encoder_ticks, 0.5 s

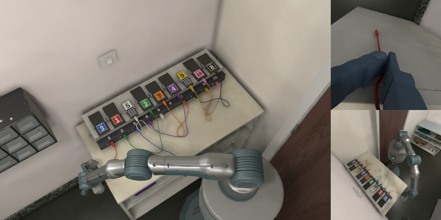R joints -53 87 53 -18 44 160, 478 514 754, 16 -15 -98, 99 -4 16, 1. Torso joints 346. Base. Camera -120 429 2403, 42 -24 -88, -55 -84 -3
1440,3032,2647,1841,2545,3867,1,346,0,0,2048

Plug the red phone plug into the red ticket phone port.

1458,2865,2820,1855,2507,3772,0,346,0,0,2048
